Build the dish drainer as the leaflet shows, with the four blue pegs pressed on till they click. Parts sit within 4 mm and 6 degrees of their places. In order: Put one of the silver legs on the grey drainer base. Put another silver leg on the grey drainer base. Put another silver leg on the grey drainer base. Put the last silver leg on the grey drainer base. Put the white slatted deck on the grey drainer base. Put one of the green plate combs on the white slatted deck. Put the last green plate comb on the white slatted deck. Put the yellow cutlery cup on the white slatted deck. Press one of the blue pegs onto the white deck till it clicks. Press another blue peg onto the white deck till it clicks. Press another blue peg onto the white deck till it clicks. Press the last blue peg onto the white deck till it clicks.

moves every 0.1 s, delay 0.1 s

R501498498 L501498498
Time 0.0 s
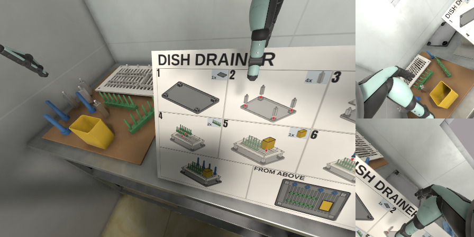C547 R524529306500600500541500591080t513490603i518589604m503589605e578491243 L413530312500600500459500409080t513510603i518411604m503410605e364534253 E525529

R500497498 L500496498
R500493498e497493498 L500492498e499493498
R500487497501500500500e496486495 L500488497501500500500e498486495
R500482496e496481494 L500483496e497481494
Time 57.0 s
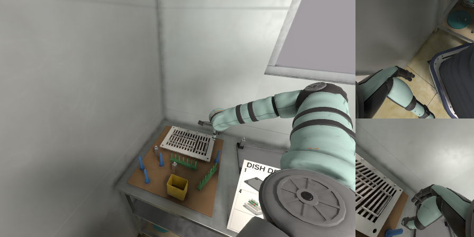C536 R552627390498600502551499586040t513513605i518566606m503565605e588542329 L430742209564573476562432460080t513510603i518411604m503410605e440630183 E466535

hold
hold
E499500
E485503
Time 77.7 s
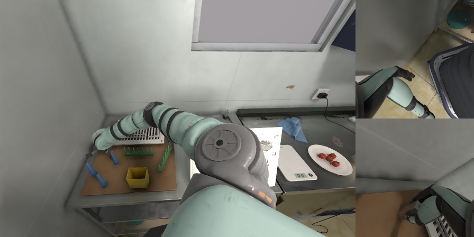C540 R406661368500600500439500579016t513524604i517552605m504553605e484578346 L445740183569572505572432489080t513510603i518411604m503410605e465629164 E441540

Rm500496499
hold
R500496500
R501487500
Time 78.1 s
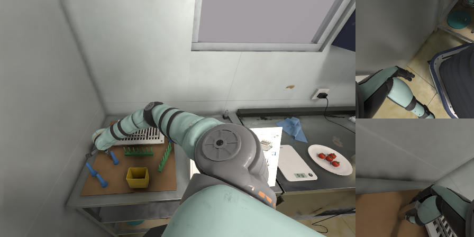C540 R405660368500600500439500579016t513524604i518552605m504553605e484577346 L445740183569572505572432489080t513510603i518411604m503410605e465629165 E441540

R503476501
R510468507e512476516
R520467515500501500500
R531478524499503500500
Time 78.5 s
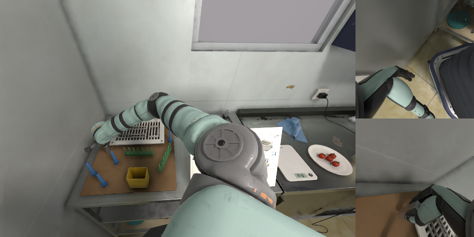C540 R408650371500600501439499579015t513524604i518552605m504553605e487571350 L445740183569572504572432489080t513510603i518411604m503410605e466629164 E441540

R539490530499506500500
R542497533500509499500
R542498533500512499500e525492509
R542498533499514500500e523492508
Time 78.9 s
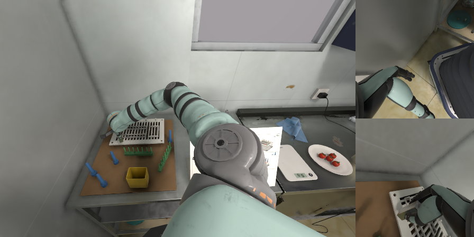C541 R427646386500600500450500587015t513524604i518552605m504553605e503564358 L445740183569573505573432489080t513510603i518411604m503410605e465629164 E441540

R541498532500516500500e522494506
R541499532500517500500e520496505
R542498533500517500500
R542498532500517499500
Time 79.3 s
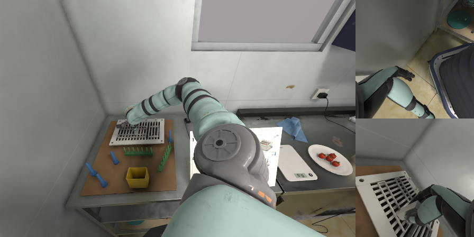C541 R443646399499600499470500595015t513524604i518552605m504553605e510562360 L445740183569572504572432489080t513510603i518411604m503410605e465629164 E441540

R542498531500517499500
R543498529500517500500
R545498527501517500500
R546497525501517500500
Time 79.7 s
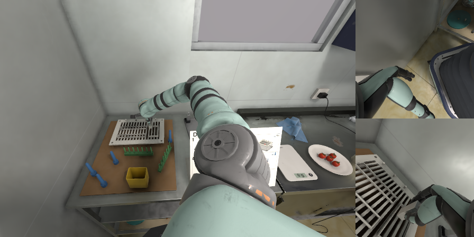C541 R465646414499600500499500600015t513524604i518552605m504553605e520561361 L445740183569572504572432489080t513510603i518411604m503410605e465629164 E441540

R547497523500517500500e514496501
R548498520500517500500e513493500
R549498517500517500500e515496500
R550497514500517500500e517498500
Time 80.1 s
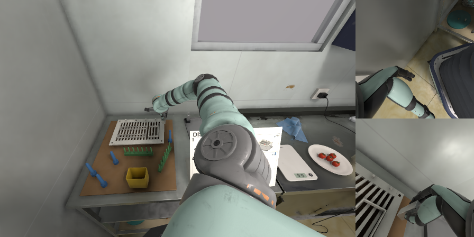C541 R483646422498600500522501598015t513524604i518552605m504553605e525559361 L445740183569573504573432489080t513510603i518411604m503410605e465629164 E441540

R551497511500517499500e517497499
R552497508500517499500e516496499
R553498505500517500500e517494498
R552498502500517500500
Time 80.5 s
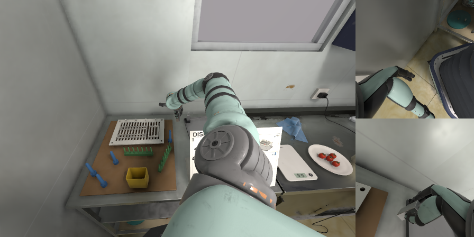C541 R509646427498600500550501587015t513524604i518552605m504553605e535557360 L445740183569573504573432489080t513510603i518411604m503410605e465629164 E441540

R552497499500517499500
R552497495500517499500
R553498493500517500500
R552498490500517500500
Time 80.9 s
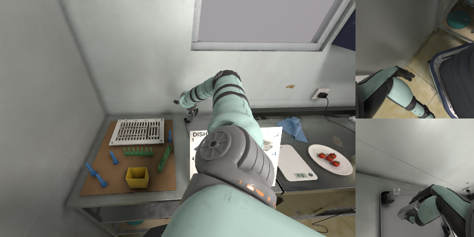C541 R533646426498600500571501571015t513524604i518552605m504553605e543554359 L445740183569573504573432489080t513510603i518411604m503410605e465629164 E441540

R551498488500517500500
R551498487500517499500
R551498485499517499500
R550497485499517500500
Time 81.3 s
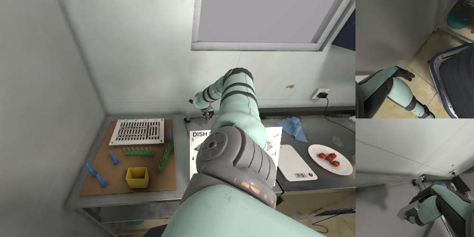C541 R555646421499600500587501550015t513524604i518552605m504553605e550551356 L445740183569573504573432489080t513510603i518411604m503410605e465629164 E441540

R550497485500517500500
R550498484500516500500
R551498484500514500500
R550498485499511499500
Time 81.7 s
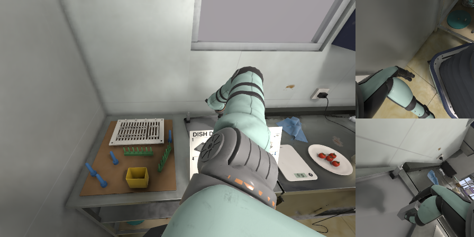C541 R575646415498600501595502530015t513524604i518552605m504553605e554550354 L445740183569573504573432489080t513510603i518411604m503410605e465629164 E441540

R549498485499509499500
R546501486500506500500
R540504488500504500500
R526510492
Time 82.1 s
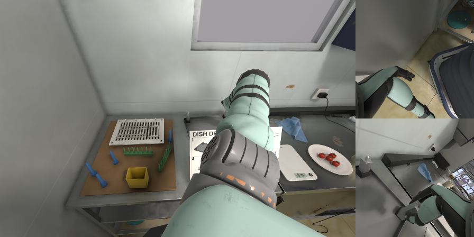C541 R598648408498600500598502518015t513524604i518552605m504553605e559552352 L445740183569573505573432489080t513510603i518411604m503410605e464629164 E441540

R512515495
R504510498
hold
hold
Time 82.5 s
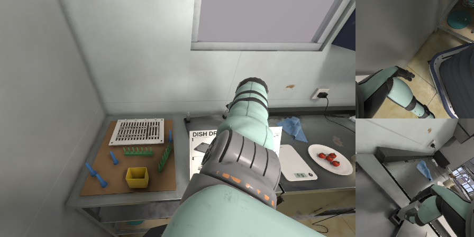C541 R602653407498600500598502517015t513524604i518552605m504553605e559557352 L445740183569573504573432489080t513510603i518411604m503410605e464629164 E441540

hold
hold
hold
R498498499
hold
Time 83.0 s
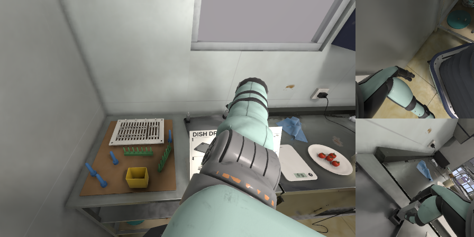C541 R602652407498600500598502517015t513524604i518552605m504553605e559557352 L445740183569573504573432489080t513510603i518411604m503410605e464629164 E441540

R498498499
hold
hold
hold
R500500500501500498500
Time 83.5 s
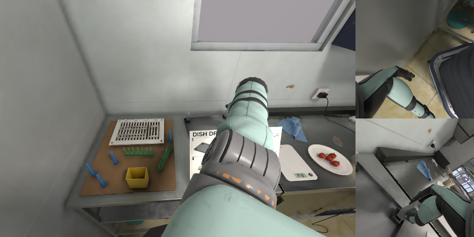C541 R601652407498600500598502517015t513524604i518552605m504553605e559557352 L445740183569573504573432489080t513510603i518411604m503410605e465629164 E441540

R500503500e493506503
R499506499500500499500e493509503
R499506500e498510500
R499507499
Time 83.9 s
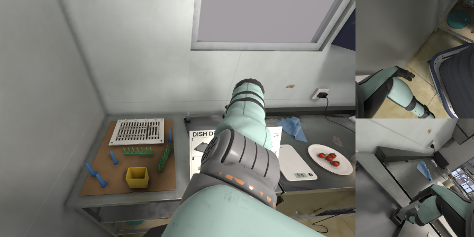C541 R601654407500600500598500517015t513524604i518552605m504553605e557559353 L445740183569573504573432489080t513510603i518411604m503410605e465629164 E441540

R500507499
R499507499
R499507499
R499507499
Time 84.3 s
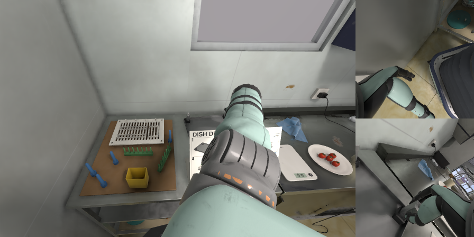C541 R601659407500600500598500517015t513524604i518552605m504553605e557565353 L445740183569573505573432489080t513510603i518411604m503410605e464629164 E441540

R500506499
R499503499
hold
hold
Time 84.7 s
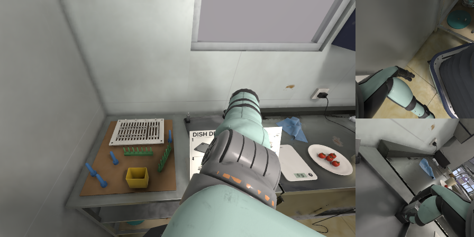C541 R601662407500600500598500517015t513524604i518552605m504553605e557567352 L445740183569573505573432489080t513510603i518411604m503410605e464629164 E441540

Rt501508498i500494498m500497499
Rt500503500i500498500m500499500
Rt500499500i500501500m500501500
Rt500499500i500501500m500501500
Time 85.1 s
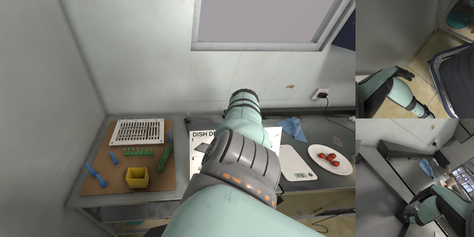C541 R601662407500600500598500517017t513523605i518553606m504553606e557567352 L445740183569573504573432489080t513510603i518411604m503410605e464629164 E441540

Rt500498500i500502500m500502500
Rt500498500i500503500m500503500
Rt500495500i500507500m500506500
Rt500490500i500511500m500510500
Rt500492500
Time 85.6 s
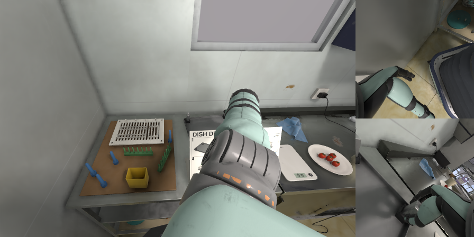C541 R601662407500600500598500517026t513519605i518559606m503558606e557567352 L445740183569573504573432489080t513510603i518411604m503410605e464629164 E441540

hold
hold
hold
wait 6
R499486499
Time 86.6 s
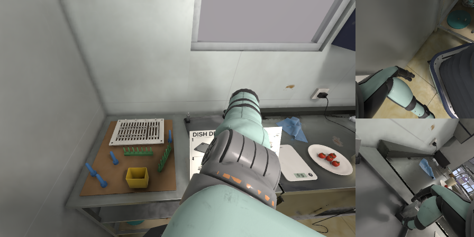C541 R601662407500600500598500517040t512513605i518566606m503565606e557567352 L445740183569573504573432489080t513510603i518411604m503410605e464629164 E441540

R499473499t500499500i499501500m500502500
R494462499t500493500i499507500m500507500
R487455499500499500500t500488500i500512500m500512500
R474458499499496500500t500484500i500516500m500516500
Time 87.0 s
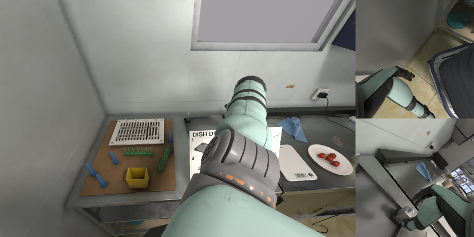C541 R600649407500600501598500518048t512509605i517570606m503570606e558556353 L445740183569573504573432489080t513510603i518411604m503410605e464629164 E441540

R461467500499494500500t500484499i500513500m500516500
R452479500500491500500i500508499m500511499
R447490500500488500500i500504499m500505499
R445496501499486501500
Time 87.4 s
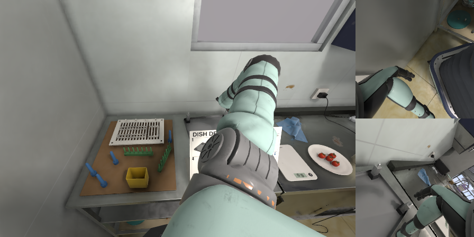C540 R580637408501600501595499531080t512492604i518585606m503587605e560539350 L445740183569573505573432489080t513510603i518411604m503410605e464629164 E441540

R445498501499485501500
R445499500500484500500
R445499500500484500500
R445499500500485501500
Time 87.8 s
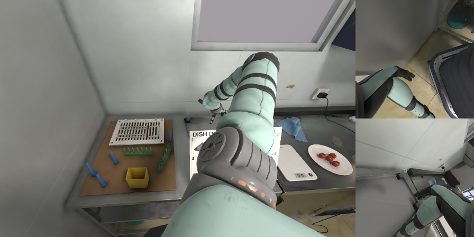C541 R555637408501600501585499553080t512491604i518587605m503587605e558538351 L445740183569573504573432489080t513510603i518411604m503410605e464629164 E441540

R446499500500485501500
R446499500500485500500
R446498500500485500500
R446498500500484501500
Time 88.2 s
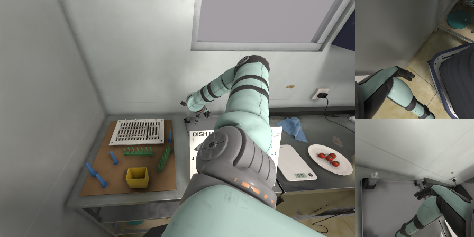C541 R534637409501600501572499569080t512491604i518587605m503587605e554541353 L445740183569573504573432489080t513510603i518411604m503410605e464629164 E441540

R446499500500484501500
R446499500500485500500e479512509
R447499500500485500500e476510509
R446498500500484501500e479510507
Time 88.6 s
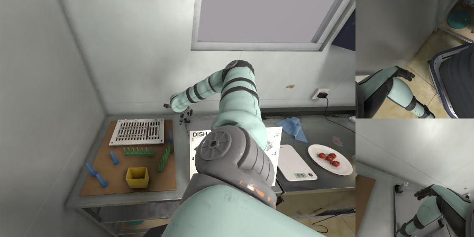C541 R508637410500600500551500586080t512491604i518587605m503587605e544547358 L445740183569573504573432489080t513510603i518411604m503410605e465629164 E441540

R447498500500485501500
R447499499500485500500
R446498500501484500500
R447498500501484501500
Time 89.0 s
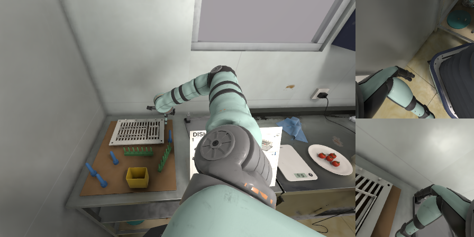C541 R484638410501600500529500596080t512491604i518587605m503587605e534553361 L445740183569573504573432489080t513510603i518411604m503410605e465629164 E441540

R447498500500485501500
R447498500500485500500
R447499499501485501500
R448504499501487501500
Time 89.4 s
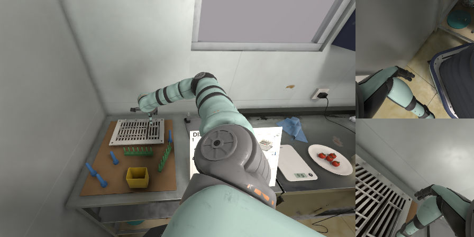C541 R460638411500600500507500600080t512491604i518587605m503587605e520560361 L445740183569572504572432489080t513510603i518411604m503410605e465629164 E441540

R451511500500490501500e459518493
R462523500500493501500e462522490
R475532500501495501500e468527488
R488531499
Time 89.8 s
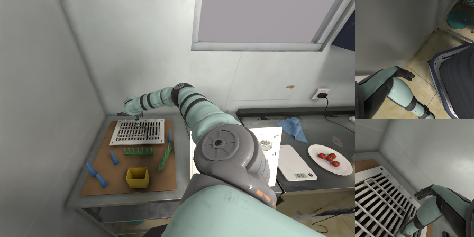C541 R443648411500600499494501600080t512491604i518587605m503587605e503570357 L445740183569572504572432489080t513510603i518411604m503410605e465629164 E441540

R496522499
R500512499
R502503499501500500500
hold
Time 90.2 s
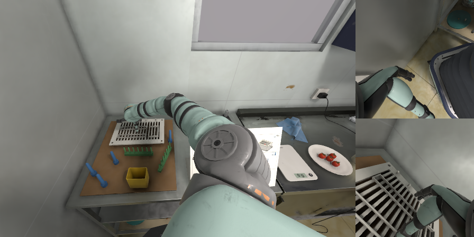C541 R441654411500600500494500600080t512491604i518587605m503587605e500575354 L445740183569573504572432489080t513510603i518411604m503410605e465629164 E441540

hold
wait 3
R502498500
hold
hold
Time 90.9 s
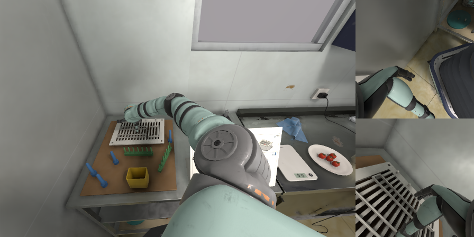C541 R442654411500600500494500600080t512491604i518587605m503587605e500574355 L445740183569572504572432489080t513510603i518411604m503410605e465629164 E441540

hold
R500509498
R500520498
R501521499
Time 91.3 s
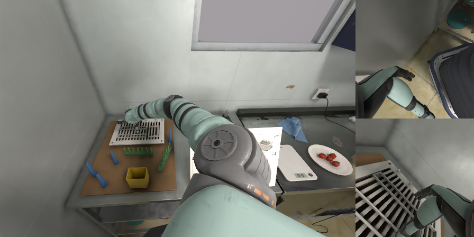C541 R442658411500600500494500600080t512491604i518587605m503587605e499576354 L445740183569572504572432489080t513510603i518411604m503410605e465629164 E441540

R501517499
R500509499
hold
R501502499t500507501i500495501m500493501
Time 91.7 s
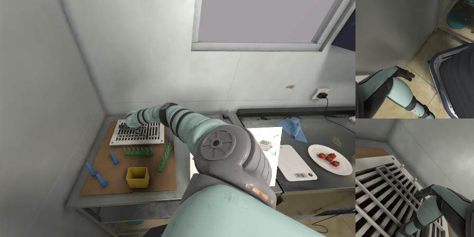C540 R441664412500600501494499600080t512491604i518587605m503588604e495582351 L445740183569572505572432489080t513510603i518411604m503410605e465629165 E441540

Rm500493501
Rt500506500i500496500
Rt500505500i500497500m500493501
Rt500499500i500497500
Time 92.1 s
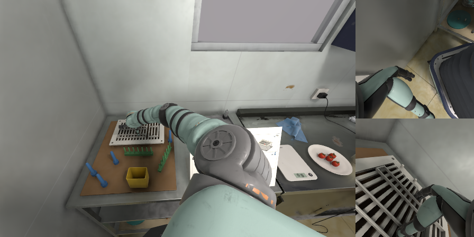C540 R441664412500600501494499600076t513496604i518582606m503587604e495582350 L445740183569572505572432489080t513510603i518411604m503410605e465629165 E441540

Rt500499501i500496500
hold
Ri500496500m501493501
Rt500499500i500495500
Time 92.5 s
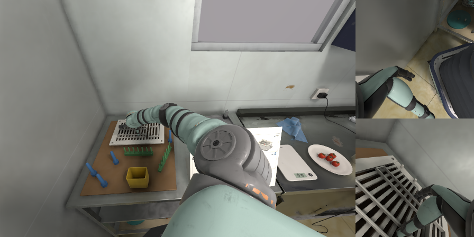C540 R441664412500600502494498600075t513494605i518578605m503584605e495582350 L445740183569572505572432489080t513510603i518411604m503410605e465629165 E441540

Rm501498501
Rt500502501i500499501m500498501
Rt500509502i500495501m500496501
Rt500516503i500490501m500493501
Rt500516502i500488500
Rm500492501
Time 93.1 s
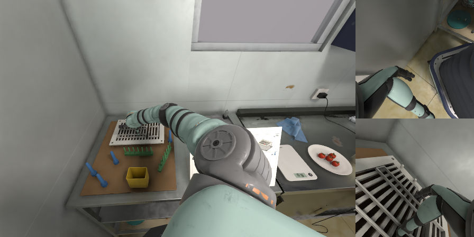C540 R441663412500600501494499600071t513497605i518578606m503584605e495582351 L445740183569572505572432489080t513510603i518411604m503410605e465629165 E441540

hold
hold
hold
R501490498
R501476498
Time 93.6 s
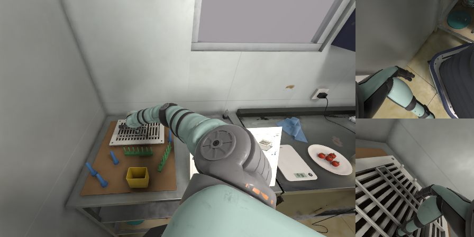C540 R442663412500600501494499600070t513497605i518578605m503581605e496581351 L445740183569572505572432489080t513510603i518411604m503410605e465629165 E441540

R501460500t501516501i499487500m500498500
R501448499e518465517
R502442498e517463515
R502442498e516466511
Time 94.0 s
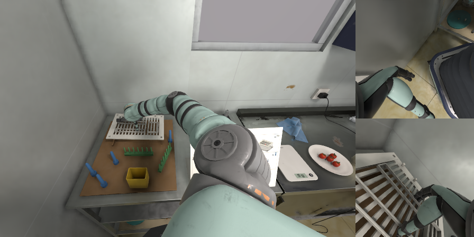C541 R442649411500600501494499600068t512498605i518578605m503580606e503571356 L445740183569572504572432490080t513510603i518411604m503410605e465629163 E441540

R500447499e512472507
R500457499e509478504
R500473499
hold
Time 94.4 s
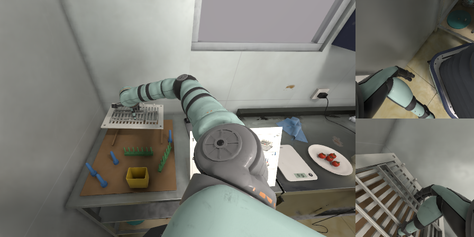C541 R442627411500600501494499600068t513498605i518578605m503580605e509558360 L445740183569573505573432489080t513510603i518411604m503410605e465629164 E441540

hold
hold
hold
hold
hold
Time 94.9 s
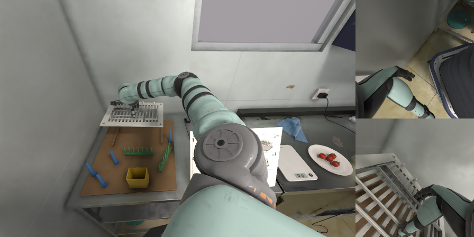C541 R442626411500600500494500600068t513498605i518578605m503580605e509558360 L445740183569573504572432489080t513510603i518411604m503410605e465629164 E441540

R501496498
hold
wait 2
B498499495
B493496482
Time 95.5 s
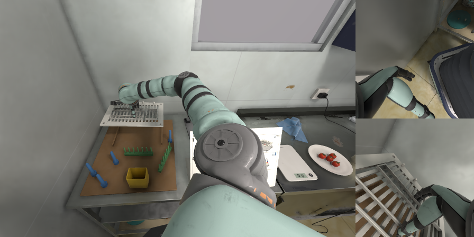C541 R442626411500600500494500600068t513498605i518578605m503580605e510557360 L445740183569572504572432490080t513510603i518411604m503410605e465629164 E441540

B486493465
B479491451
B476489443
B476488442
